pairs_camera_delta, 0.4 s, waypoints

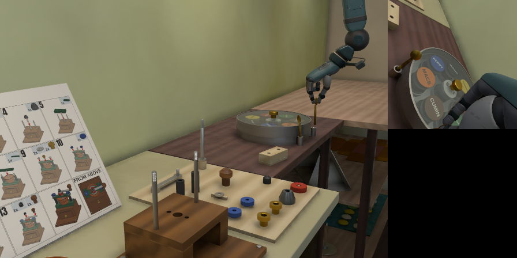R 427 -102 1372, 1 91 42, -100 0 2, 0, tips 15 38 124, 16 54 125, 6 45 63. Base. Camera 1250, -1 -97 -26

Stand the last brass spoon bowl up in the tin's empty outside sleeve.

position x=-3 y=+8 z=+4 grip=+1 thumb thumb_x=+1 thumb_y=+8 thumb_z=-3 index index_x=+1 index_y=-8 index_z=-3 middle middle_x=+0 middle_y=+0 middle_z=+0 | base forward=+0 left=+0 turn_left=+0.0
